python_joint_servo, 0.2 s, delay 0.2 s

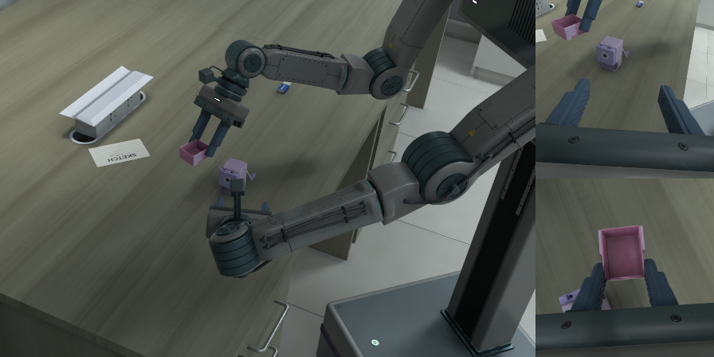R joints 13 6 92 21 -75 -26, 643 -233 114, 50 25 -83, 44 -90 0, 40. L joints 47 -4 27 61 -104 67, 643 15 146, -40 -85 -34, -91 43 0, 74. Torso joints 851. Camera 1055 957 1013, -35 -71 -61, -93 37 10
right.servo_j([0.233, 0.109, 1.614, 0.371, -1.306, -0.453])
right.gripper.move(0.040)
left.servo_j([0.821, -0.065, 0.475, 1.072, -1.815, 1.174])
left.gripper.move(0.074)
torso.move(0.851)

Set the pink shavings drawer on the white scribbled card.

right.servo_j([0.277, 0.112, 1.523, 0.178, -1.199, -0.122])
right.gripper.move(0.035)
